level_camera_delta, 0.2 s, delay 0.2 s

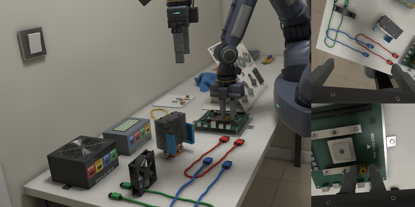R 217 444 1164, 0 100 0, 85 0 -53, 23. L 56 157 889, 0 100 0, 20 0 98, 110. Base. Camera 500, -3 31 95, 100 10 0

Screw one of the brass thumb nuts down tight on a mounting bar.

R499500499500389500500 L500500500500500500500 B500500500
